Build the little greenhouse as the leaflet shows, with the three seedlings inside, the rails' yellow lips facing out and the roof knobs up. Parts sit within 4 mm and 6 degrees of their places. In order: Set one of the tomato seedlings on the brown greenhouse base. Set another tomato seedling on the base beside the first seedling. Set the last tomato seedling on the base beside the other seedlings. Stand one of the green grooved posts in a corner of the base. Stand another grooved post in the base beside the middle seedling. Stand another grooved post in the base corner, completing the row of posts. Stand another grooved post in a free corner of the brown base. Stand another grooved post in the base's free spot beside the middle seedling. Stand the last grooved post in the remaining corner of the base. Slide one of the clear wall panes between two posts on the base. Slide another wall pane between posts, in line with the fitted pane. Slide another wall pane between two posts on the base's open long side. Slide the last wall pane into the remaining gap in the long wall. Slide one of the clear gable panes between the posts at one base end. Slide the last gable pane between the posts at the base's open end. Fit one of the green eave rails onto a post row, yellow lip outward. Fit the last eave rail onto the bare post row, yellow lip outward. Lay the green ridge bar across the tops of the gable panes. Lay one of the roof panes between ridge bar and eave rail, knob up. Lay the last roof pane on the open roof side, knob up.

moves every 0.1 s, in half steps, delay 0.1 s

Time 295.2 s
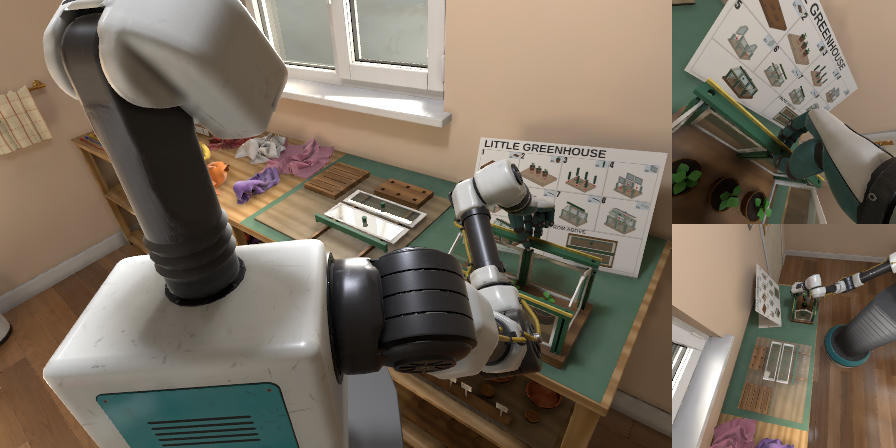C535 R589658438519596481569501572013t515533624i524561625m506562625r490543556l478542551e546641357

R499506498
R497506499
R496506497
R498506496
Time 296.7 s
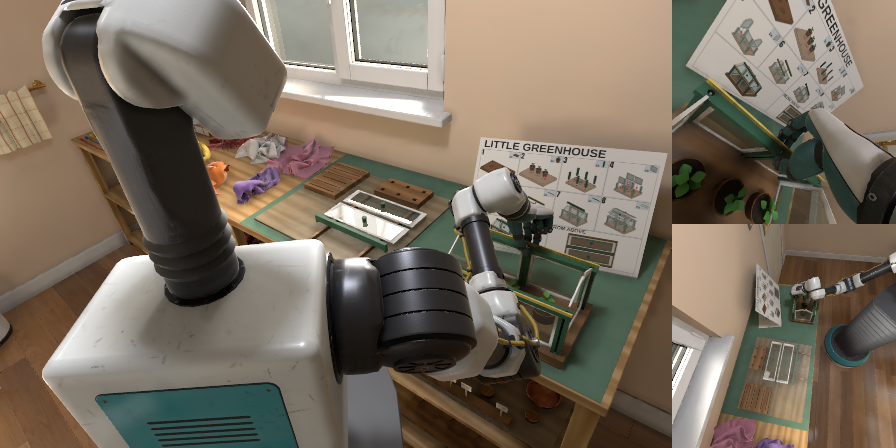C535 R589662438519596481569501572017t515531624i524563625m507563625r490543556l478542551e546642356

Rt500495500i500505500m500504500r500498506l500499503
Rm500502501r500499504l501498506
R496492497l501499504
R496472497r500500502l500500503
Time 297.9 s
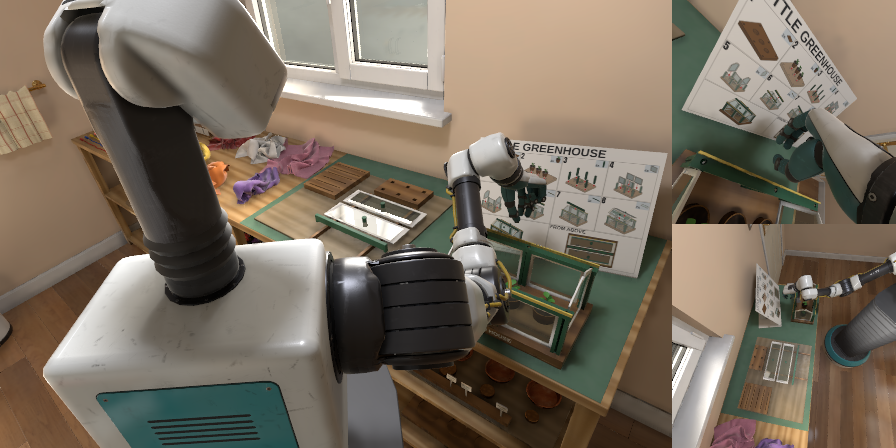C535 R589651457513598484575501566017t516533623i523565625m506564624r490540565l479539558e538629378

hold
hold
Rm500501500
R497496499 B500500501
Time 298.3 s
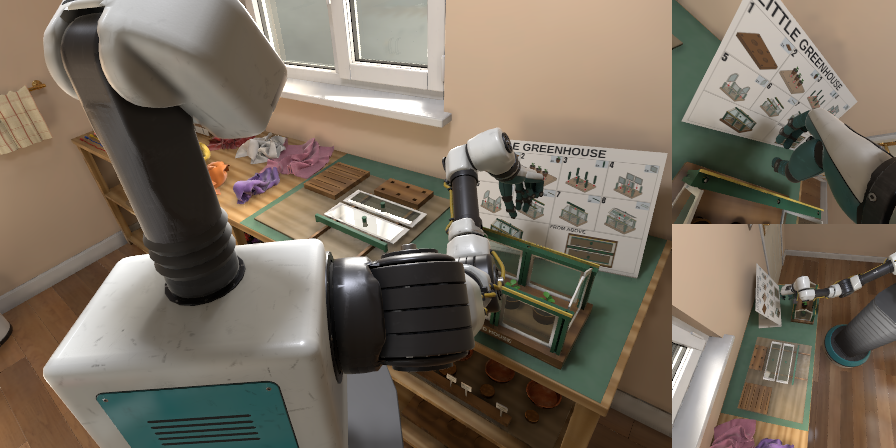C535 R589650459513598485575500566023t515528625i524566625m506565626r490540566l478539559e538628378

B503503509
R497496499501500502500 B509508525
B515514542
B519519554
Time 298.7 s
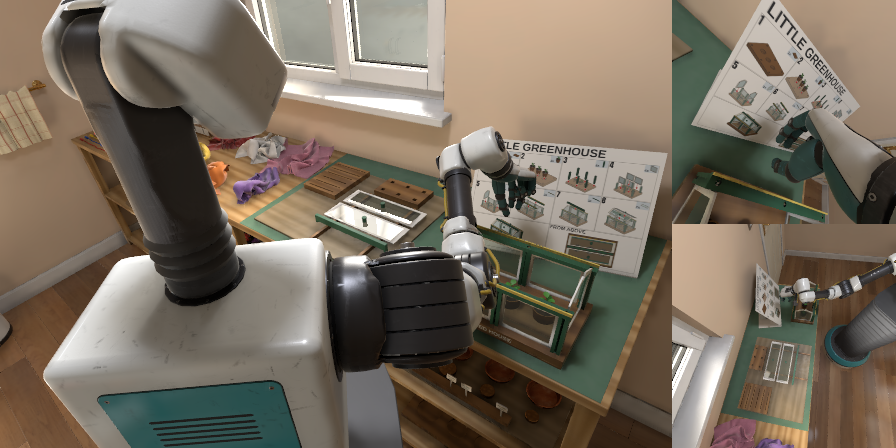C535 R584650464512598486573500568023t515528625i524566625m506566626r490540566l478539559e534628383

B522522562
B522523565
B521522563
B518519554
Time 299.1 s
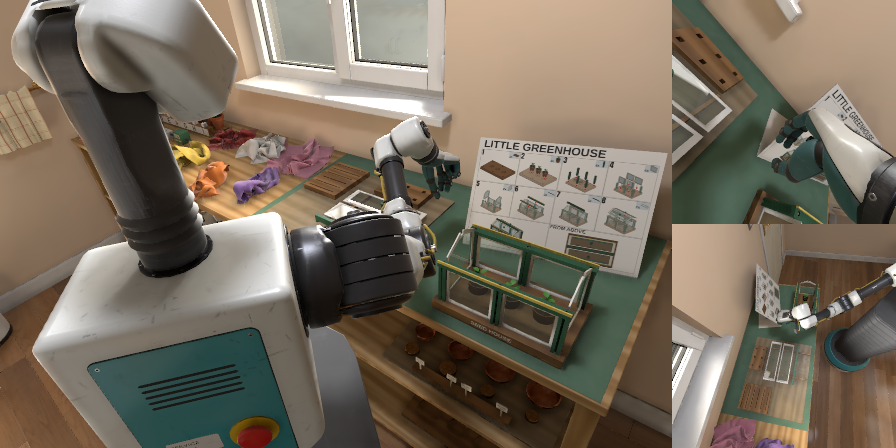C535 R544651494515598488560500580023t515528625i524566625m506566626r490540566l478539559e512628403

B514514542
B509508525
hold
hold
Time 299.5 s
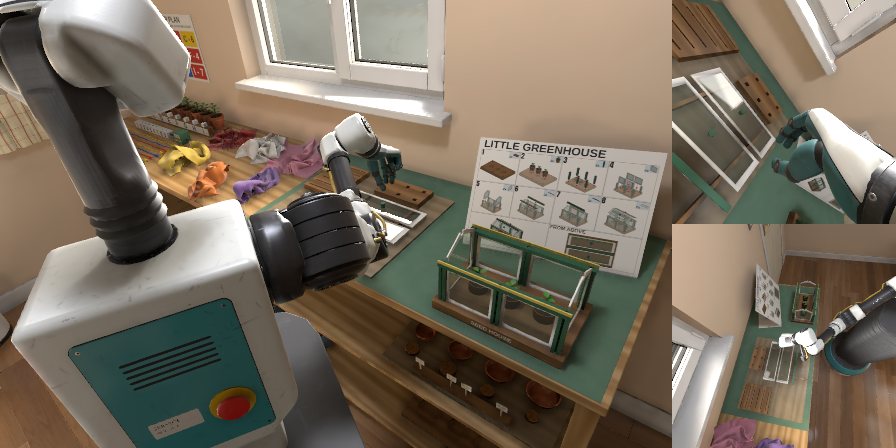C535 R514650509517598490549500587023t515528625i524566625m506566626r490540566l478539559e494628415

hold
hold
hold
hold
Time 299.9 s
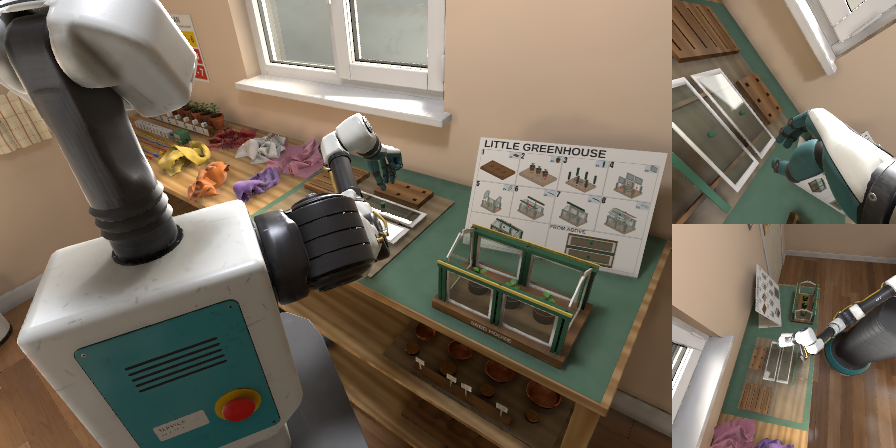C535 R516650508516598491549500587023t515528625i524566625m506566626r490540566l478539559e494628415

hold
hold
hold
R499496496
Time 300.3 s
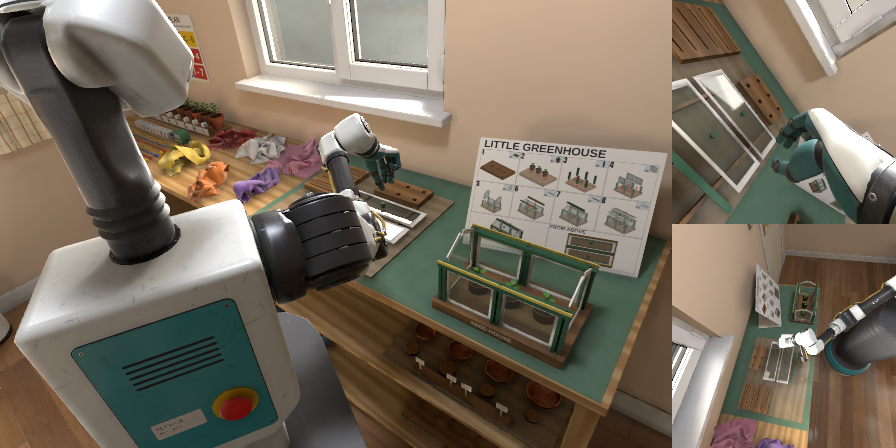C535 R515651509516598491549500587023t515528625i524566625m506566626r490540566l478539559e494628415

hold
R483510497502504502500
R467526497505508505500
R451544496505512507500
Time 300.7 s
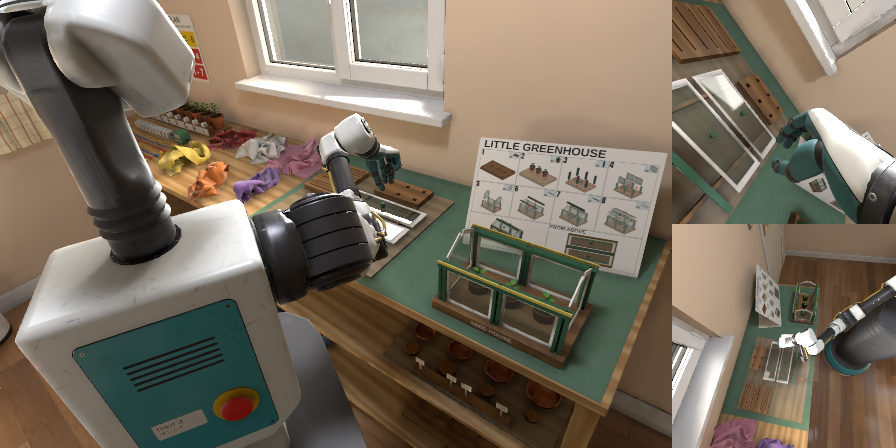C535 R513653508515598491551500586023t515528625i524566625m506566626r490540566l478539559e492629414

R441554495507514509500
R432562494507514509500
R432564494507516509500
R432562494507516509500
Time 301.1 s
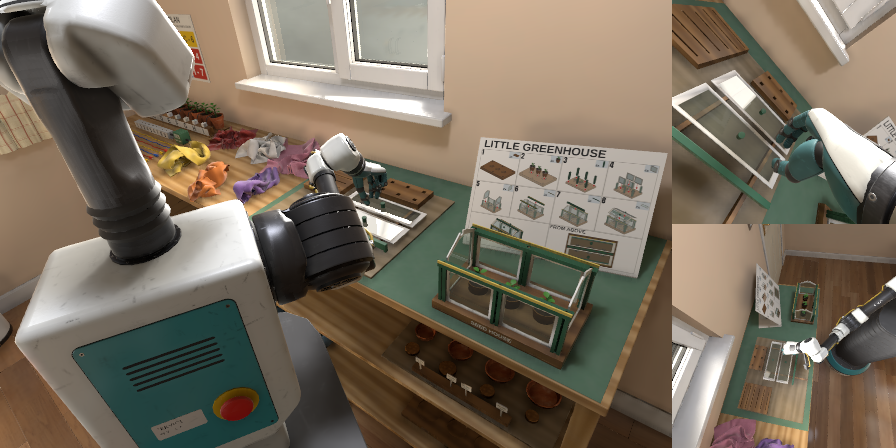C535 R500665508508600495559500581023t515528625i524566625m506566626r490540566l478539559e484634411

R439558495507514509500
R449548496507512509500
R457538497505510507500
R475518496503506504500
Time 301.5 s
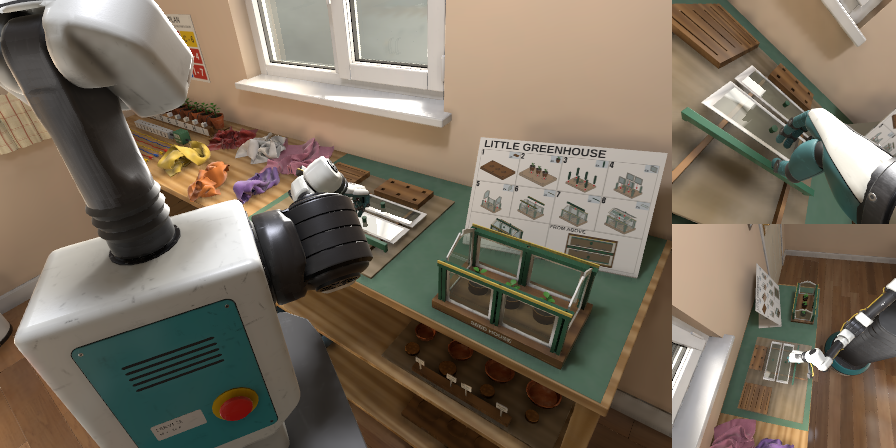C535 R488677508501600499567500574023t515528625i524566625m506566626r490540566l478539559e477635409

R490504498
hold
hold
R500514498502500500500
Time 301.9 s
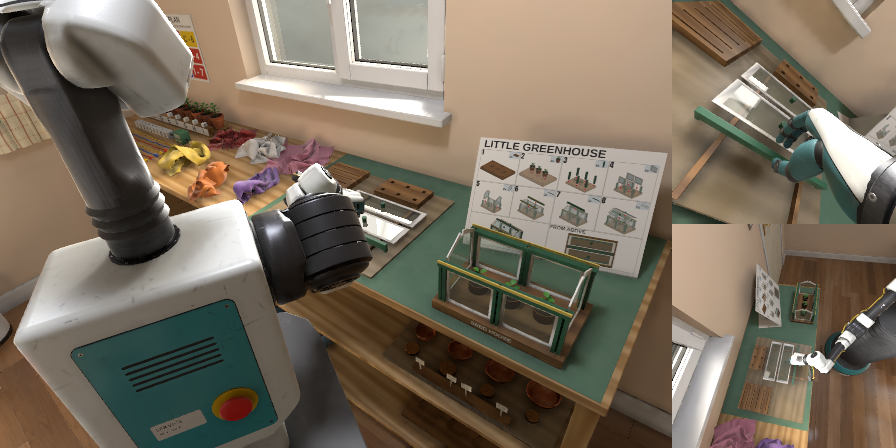C535 R486679508500600500569500573023t515528625i524566625m506566626r490540566l478539559e476635409

R500532498
R499536496
R498526498
R498514498
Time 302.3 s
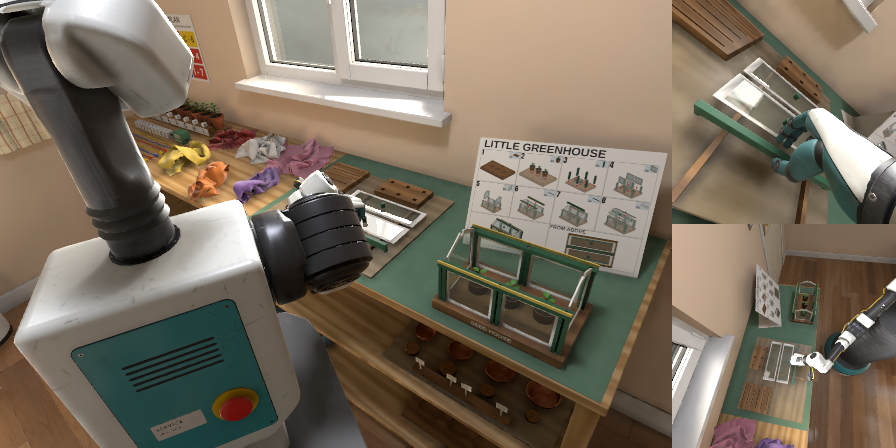C535 R486686508500600500569500573023t515528625i524566625m506566626r490540566l478539559e476635409

hold
hold
Rt500506500i500495500m500494500
hold
Rt500506500i500494500m500494500
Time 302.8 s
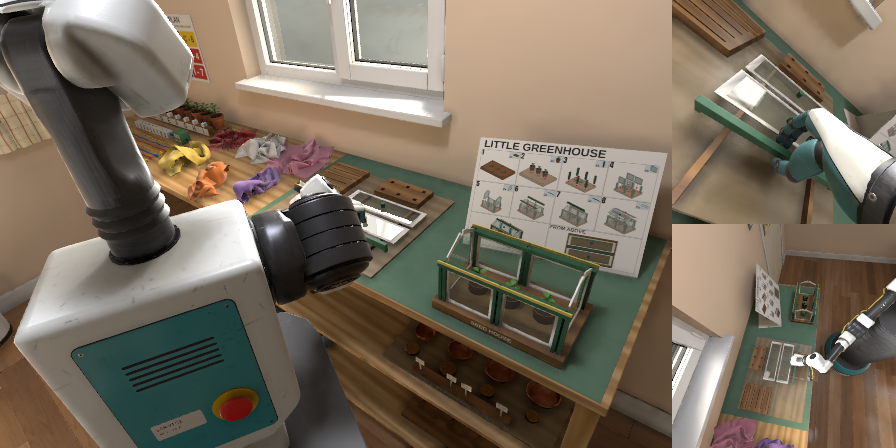C535 R486687508500600500569500573018t515531625i524563626m506563626r490540566l478539559e475635409

Rt500505500i500494500m500494500
Rt500505500i500494500m500494500
Rt500501500i500494500m500499500
Rt500506498i499498499m500497498
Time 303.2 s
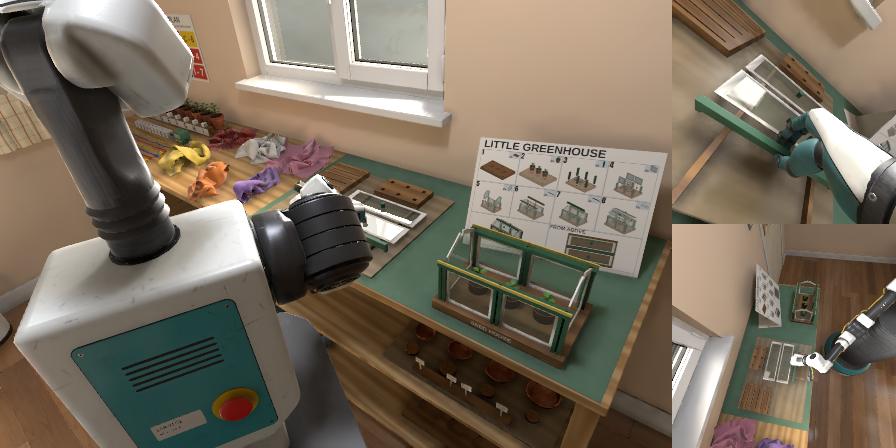C535 R486687508500600501569500573009t515534625i525558626m506557627r490540566l478539559e475635409

Rt501514495i498496497m500494496r500500498l501500498
Rt502520493i498493497m499492496r500500497
Rt502519493i498492497m499491496r500500497l501500497
Rr500500497
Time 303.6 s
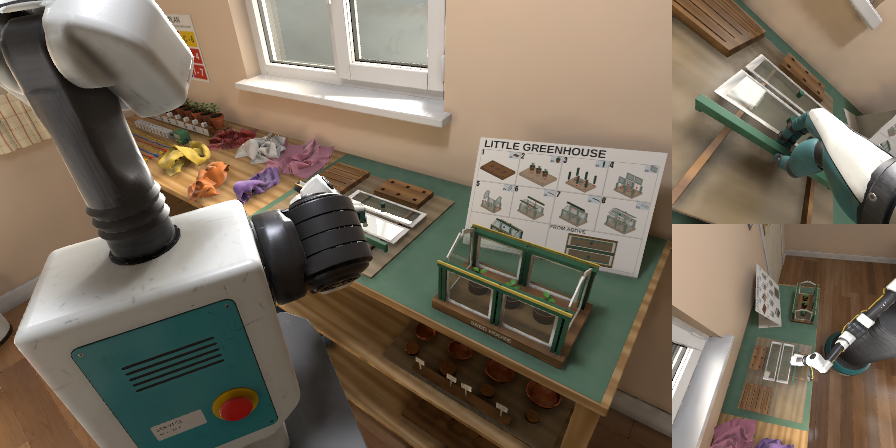C535 R486687508500600500569500573007t515536625i524558625m506557626r490540564l479540558e475635409

Rr500500497l500500498
Rt502517494r500500497l500500498
hold
Ri499491497r500500497l500501498
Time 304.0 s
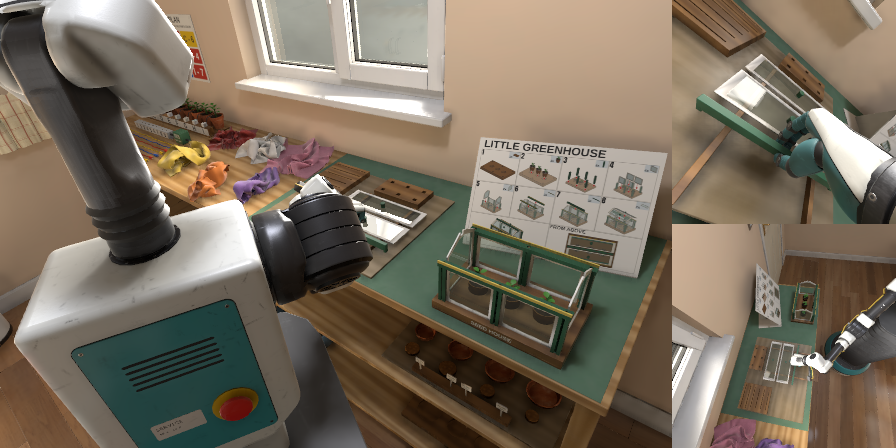C535 R486687508500600500569500573007t515536624i523558626m506557626r490540560l479540554e475635409

R499494496
R499480496r500501498l500501498
R502464498
R507444495500498500500
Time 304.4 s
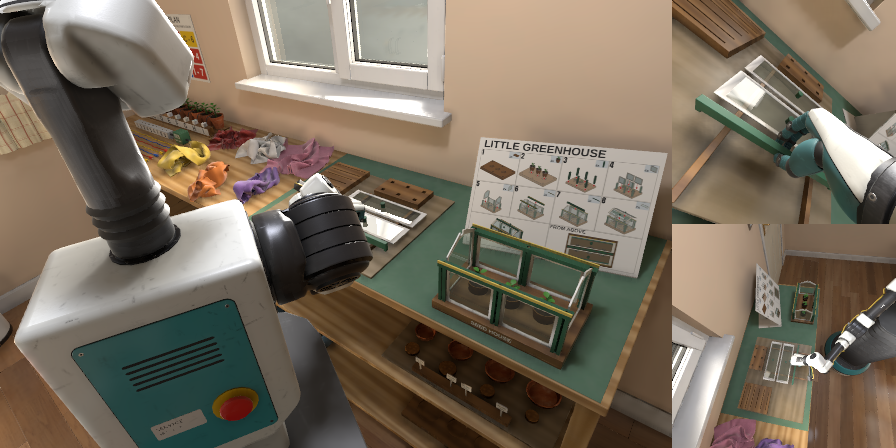C535 R486685508500600500568500573007t515536624i524557626m506557626r490541558l478541552e476636408

R515430490500494500500r499501499l500501499
R529420481500490500500
R543416475498488500500
R546414473498486500500r500501499
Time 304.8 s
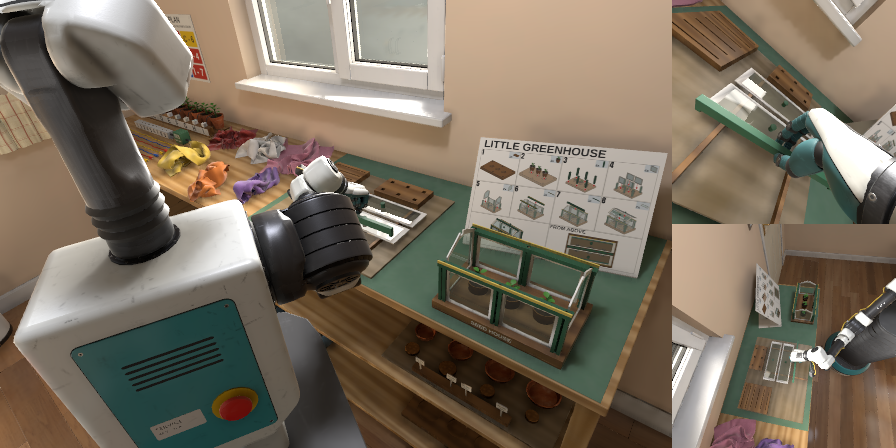C535 R491671505500600501565500576007t515536624i524557626m506557626r490541557l478542551e480638407

R548412472500486500500
R548410472500486500500
R547414474500486500500
R545418475500486500500
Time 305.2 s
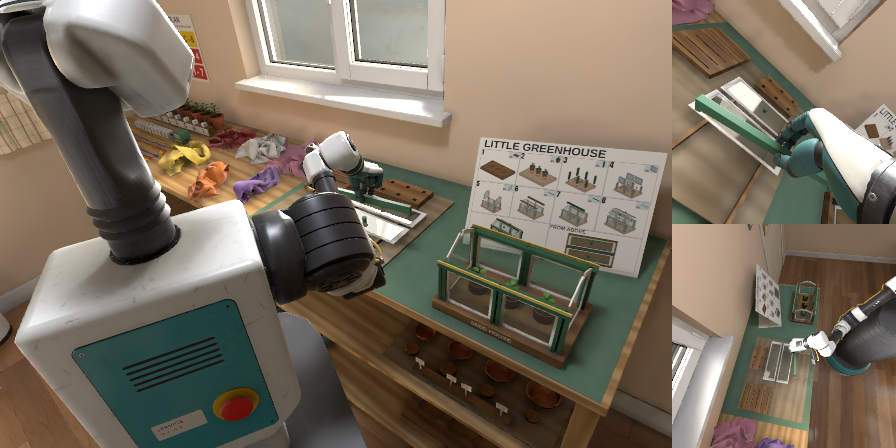C535 R502651499500600501555499583007t515536624i524557626m506557626r490542556l478542551e495638406

R543422475498486500500
R535434478498488500500
R526450484500492500500
R513470490
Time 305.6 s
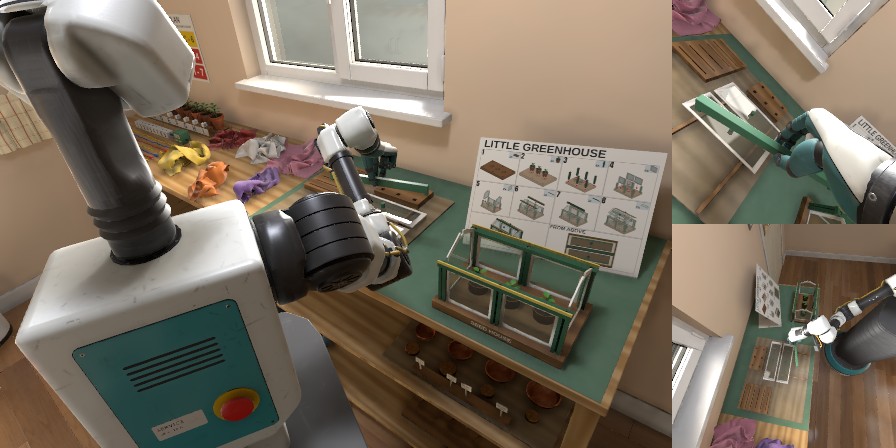C535 R510638495500600500548500588007t515536624i524557626m506557626r490542556l478542551e506634407

hold
hold
hold
B499500499
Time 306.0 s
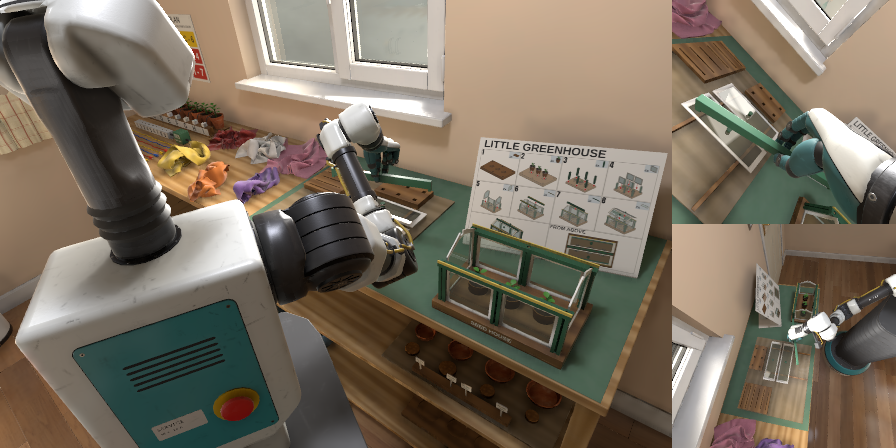C535 R511637495500600500548500588007t515536624i524557626m506557626r490542556l478542551e507634407

B494500491
B485499476
B474499459
B466500445
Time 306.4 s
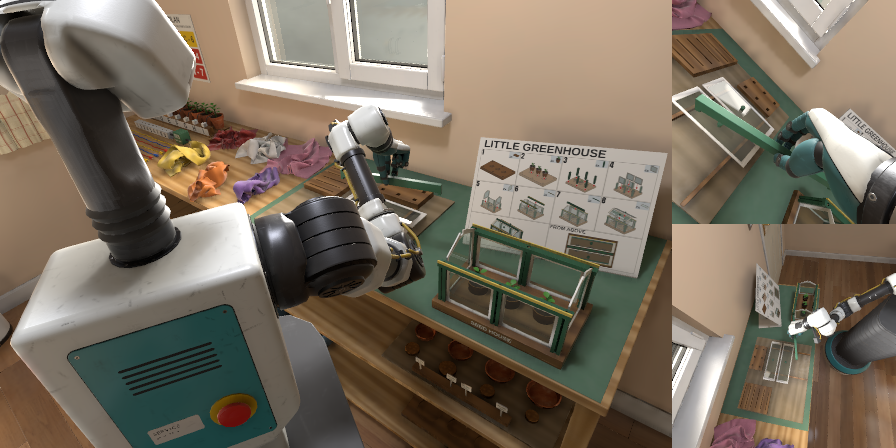C535 R520637489500600500552500585007t515536624i524557626m506557626r490542556l478542551e510634402

B461500437
B458499434
B461499438
B466500446
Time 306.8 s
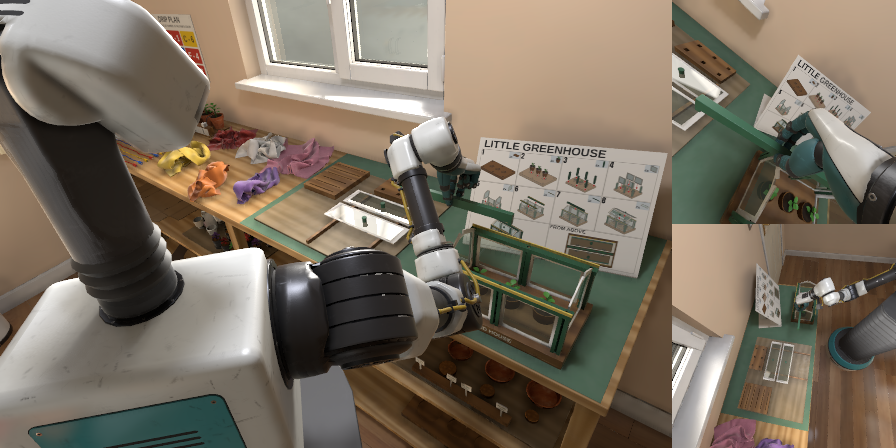C535 R557636448500600501569500573007t515536624i524557626m506557626r490542556l478542551e531634365

B474500458
B484500474
hold
hold
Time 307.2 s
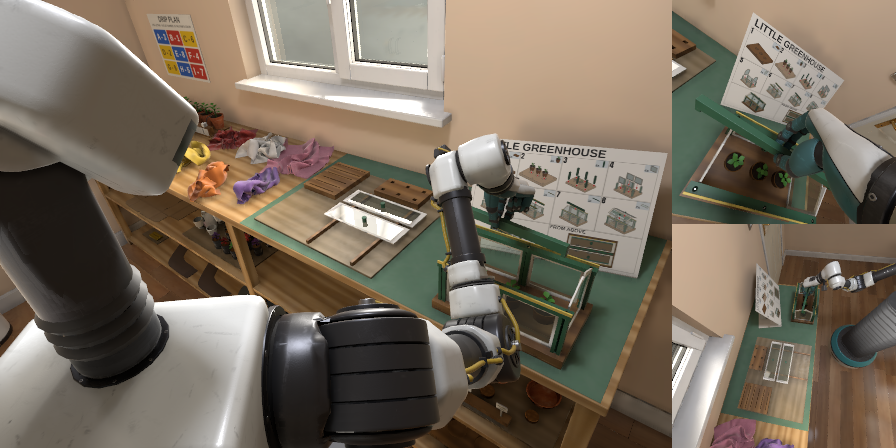C535 R569636431500600501575500566007t515536624i524557626m506557626r490542556l478542551e535634351

hold
hold
hold
hold
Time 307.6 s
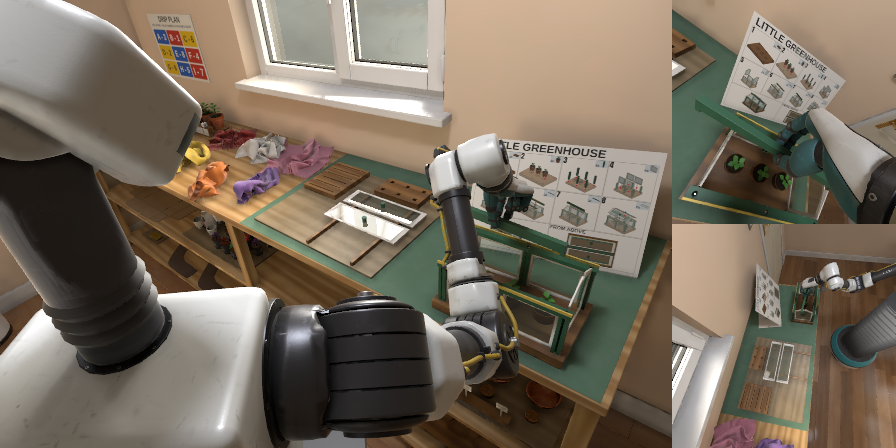C535 R569637433500600500575500566007t515536624i524557626m506557626r490542556l478542551e535634351

hold
hold
hold
hold
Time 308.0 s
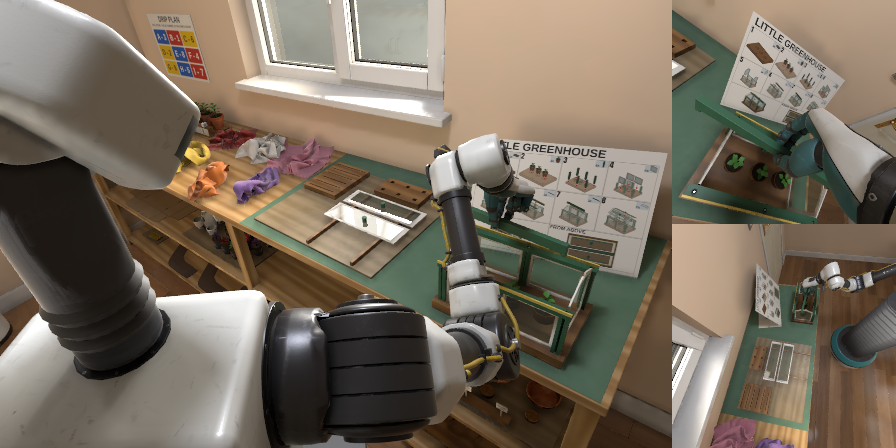C535 R569637432500600500575500566007t515536624i524557626m506557626r490542556l478542551e535634351

R515508478502494499500
R531520460503488496500
R539526454503486496500
R532522459504486498500
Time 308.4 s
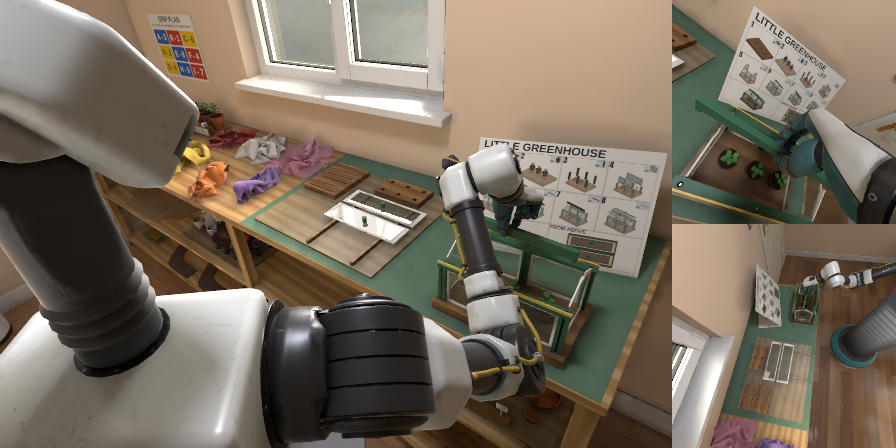C535 R574641426502600501570498571007t515536624i524557626m506557626r490542556l478542551e545634339

R516510475
R504500491500496500500
hold
hold
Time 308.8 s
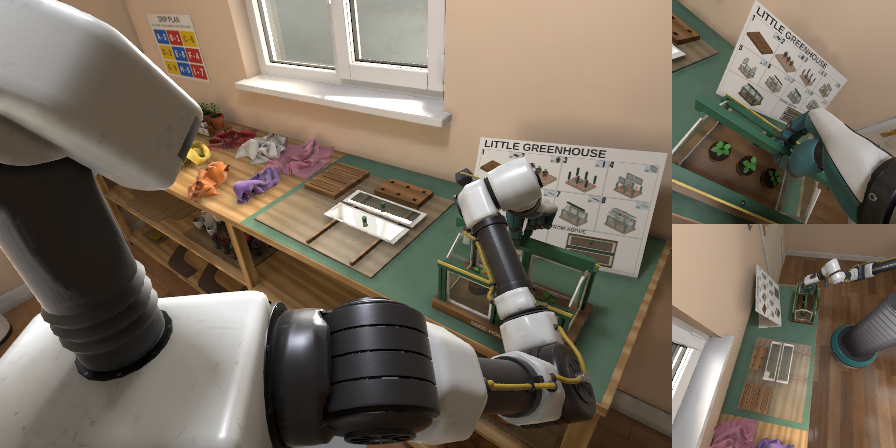C535 R577643424502600502567497574007t515536624i524557626m506557626r490542556l478542551e551632333

hold
R498498496
R496500497
R497504499
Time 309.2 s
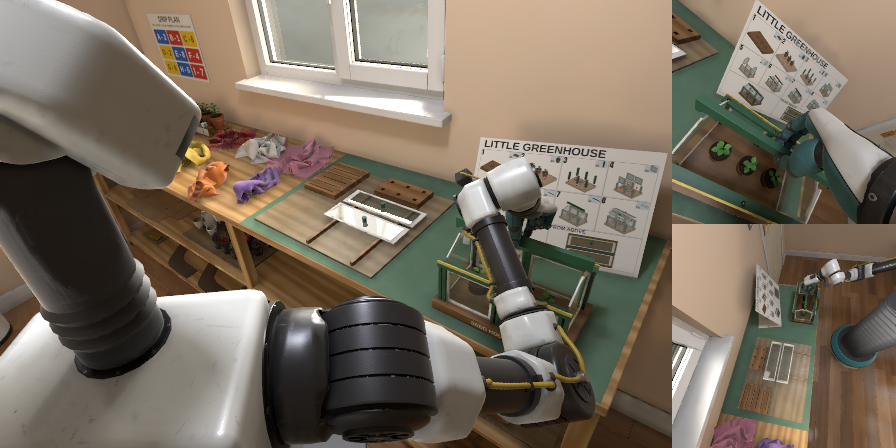C535 R577643423502600502567497574007t515536624i524557626m506557626r490542556l478542551e551633333

R497506499
R497506499
R497506499
R497506499
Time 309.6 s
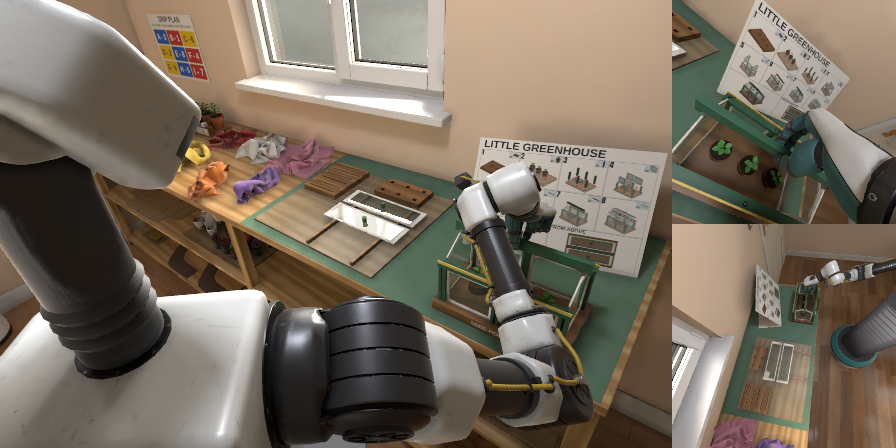C535 R577646424502600502567497574007t515536624i524557626m506557626r490542556l478542551e550633332

R496506497
R496506497
R499506498
R499506498
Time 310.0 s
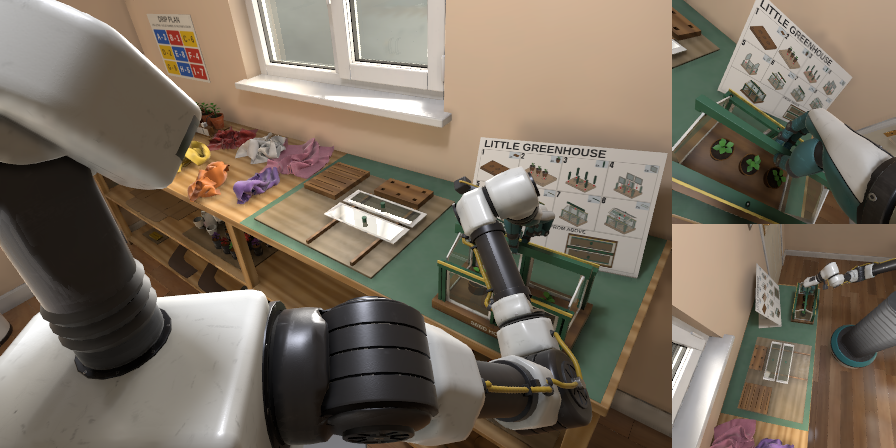C535 R577648424502600502567497574007t515536624i524557626m506557626r490542556l478542551e550634331

R499506498
R497508499
R497506499
R496502497
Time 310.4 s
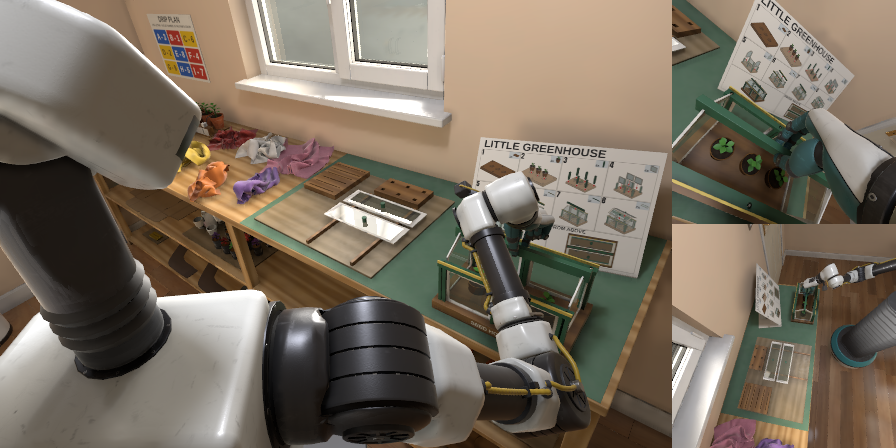C535 R577650424502600502567497574007t515536624i524557626m506557626r490542556l478542551e549635331

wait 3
Rt501509497i499495498m500496498
Rt500501500i500499500m500499500
Rt500498500i500502500m500502500
Rt500496500i500504500m500504500
Rt500492499i500509499m500509499r500499502l500499501
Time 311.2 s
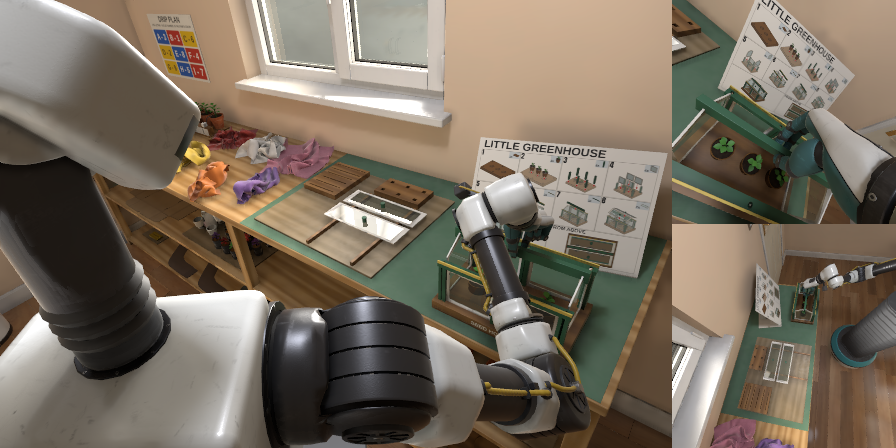C535 R577650424502600502567497574009t515534625i524558626m506558626r490542556l478542551e549635331

Rr500497503l500500503
Rt500496500i499504500m500504500r500499506l500499504
Rr500499504
R499484498t500501500r500500503l501497504
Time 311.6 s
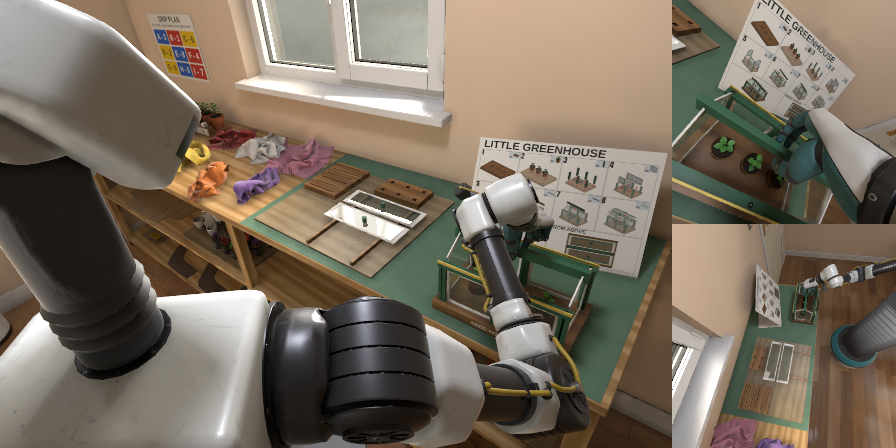C535 R577651424502600502567497574025t515527624i524567625m506567625r490540561l478541555e549635331

R499460498t500501500r500500502l501498503
R482448496500506500500t500499500i500501500m500501500r500500502l501499503
R451456490500516500500r500500502
R426472486498524501500r500500502
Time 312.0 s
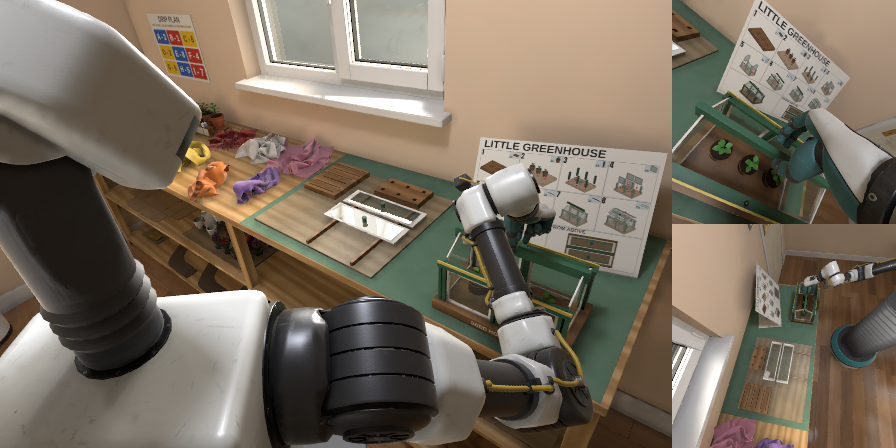C535 R576644423502600502568497573024t515527624i523566625m506566625r490540563l479539558e549634333

R415482483498528501500r500500502l500500501
R419488485498528501500
R434492488498522501500
R457496492497514499500
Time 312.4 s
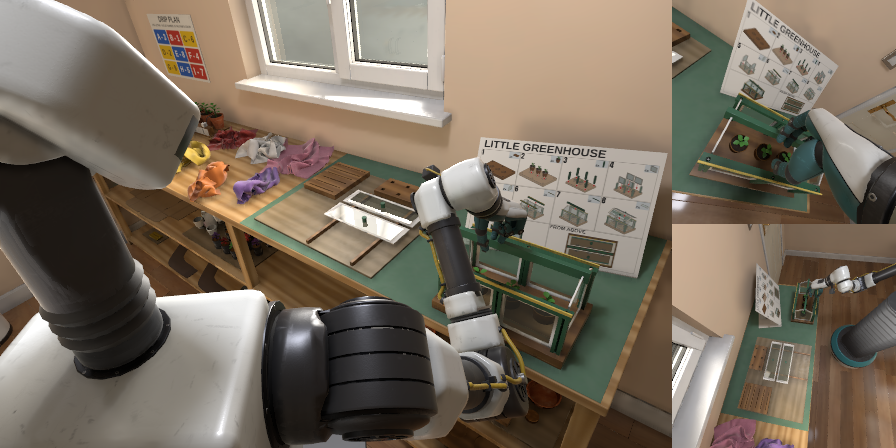C535 R558640420501600502582498558026t515526624i523567625m506567626r490540566l479539559e528643343

R480496493
R494498497500502500500
hold
hold
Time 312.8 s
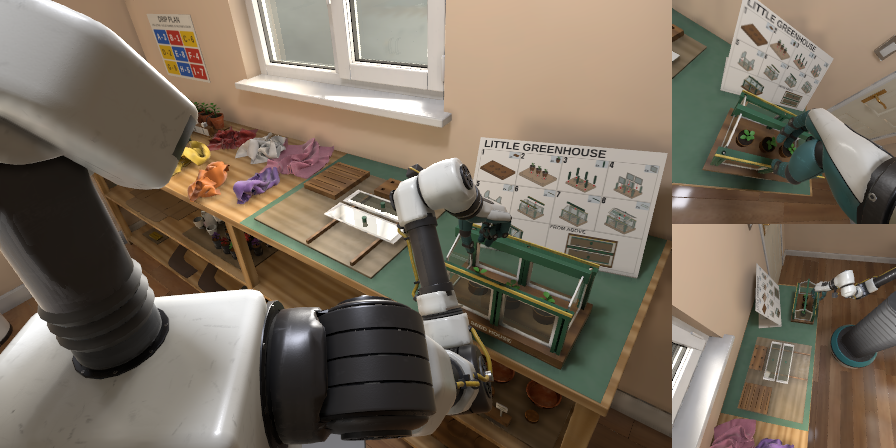C535 R555640419501600501584498554026t515526624i523567625m506567626r490540566l479539559e525644345

B501501500
B505504498
B512508496
B518513495
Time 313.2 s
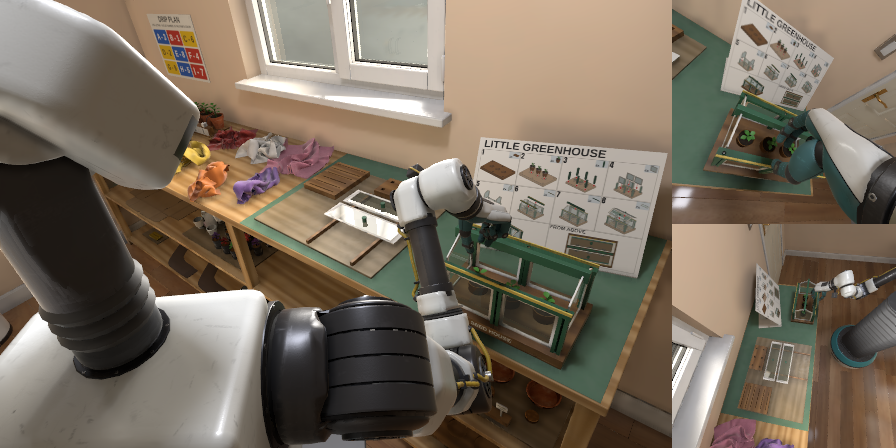C535 R554640420501600501584498554026t515526624i523567625m506567626r490540566l479539559e523644347

B524517494
R496498505 B530520492
B535524490
B539527489
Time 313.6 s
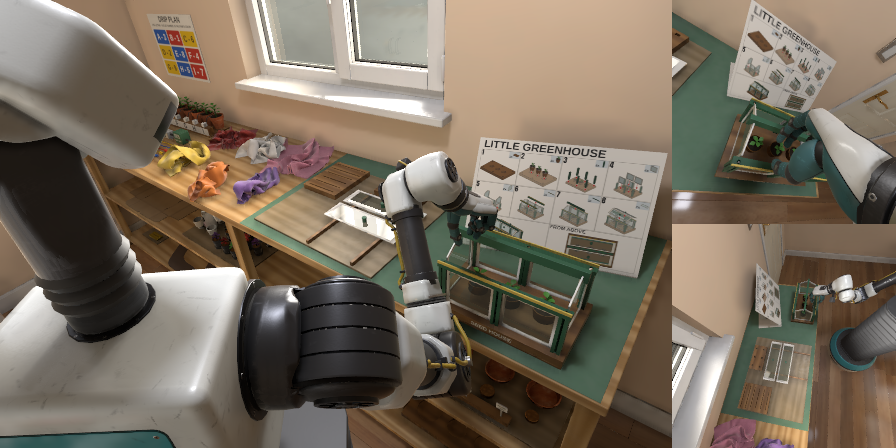C535 R549640429501600501586498552026t515526624i523567625m506567626r490540566l479539559e516644358

B542529488
B545531487
B548533486
B550534486
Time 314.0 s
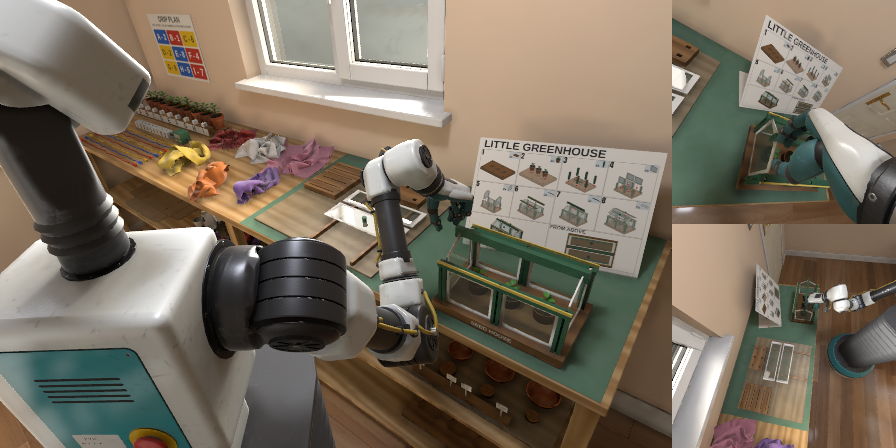C535 R541640445501600501587498548026t515526624i523567625m506567626r490540566l479539559e505644375

B551535486
B551535486
B549534486
B547532486
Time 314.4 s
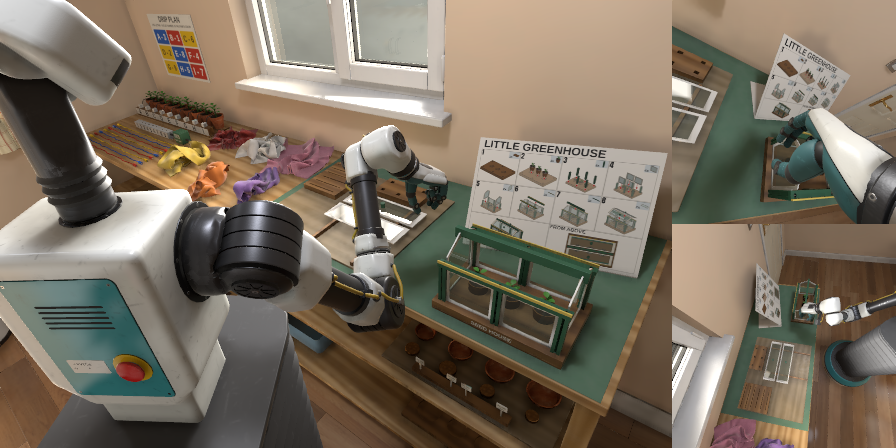C535 R532640464501600501589498545026t515526624i523567625m506567626r490540566l479539560e494644395

B545531487
B542529488
B539527489
B534523490
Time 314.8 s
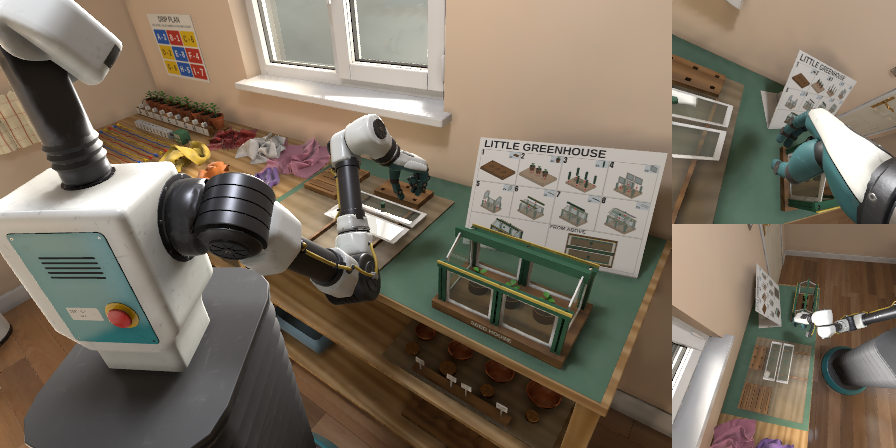C535 R527640478501600501591498541026t515526624i523567625m506567626r490540566l479539559e487644408

B528520492
B523516494
B517512495
B511508497
